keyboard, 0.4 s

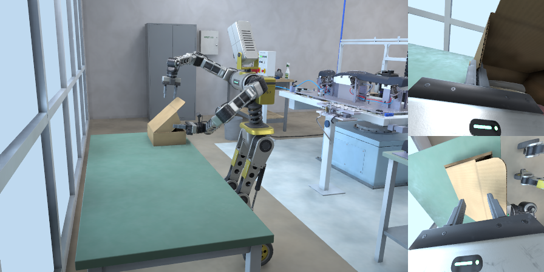R -210 315 2242, -10 99 -3, 96 10 27, 50. L -165 464 2066, -96 -13 -26, -27 0 96, 3. Base. Camera 580, 0 25 97, 100 -2 0

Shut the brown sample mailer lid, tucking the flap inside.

R> d2 f2 w1 e1 j1 L> z2
